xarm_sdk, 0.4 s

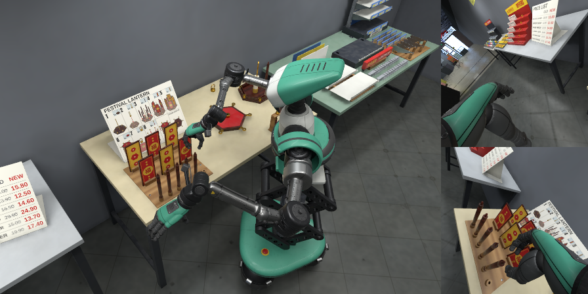R 490 59 228, -2 -1 -100, 100 -10 -2, 30, tips 15 24 125, 24 69 125, 6 69 125, -10 40 66, -21 39 59. L 494 554 329, 1 0 -100, -89 -45 -1, 96, tips 15 12 123, 21 -106 124, 4 -106 125, -13 -107 122, -28 -104 102. Base. Camera 289 1180 1323, 5 -72 -69, -100 -10 3
right.set_servo_cartesian([489.8, 58.6, 227.9, -179.1, 0.7, 84.5])
right.set_gripper_position(264)
right.move_thumb(15.2, 24.4, 124.7)
right.move_index(24.1, 69.0, 125.3)
right.move_middle(6.1, 69.4, 125.2)
right.move_ring(-10.3, 39.9, 66.0)
right.move_little(-21.1, 38.8, 59.4)
left.set_servo_cartesian([494.2, 554.3, 329.5, -179.5, -0.2, -63.5])
left.set_gripper_position(850)
left.move_thumb(15.1, 12.0, 123.1)
left.move_index(21.1, -105.7, 124.2)
left.move_middle(4.0, -106.3, 125.3)
left.move_ring(-12.5, -106.9, 121.6)
left.move_little(-28.1, -104.4, 102.2)
base.move(0.0, 0.0, 0.0)

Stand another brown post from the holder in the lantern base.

right.set_servo_cartesian([489.9, 61.1, 217.4, -179.4, 0.3, 84.5])
right.set_gripper_position(268)
right.move_thumb(15.4, 24.5, 124.7)
right.move_index(24.1, 69.1, 125.3)
right.move_middle(6.1, 69.5, 125.2)
right.move_ring(-10.4, 40.0, 66.2)
right.move_little(-20.6, 38.5, 58.8)
left.set_servo_cartesian([493.8, 553.4, 330.4, -179.4, -0.2, -63.5])
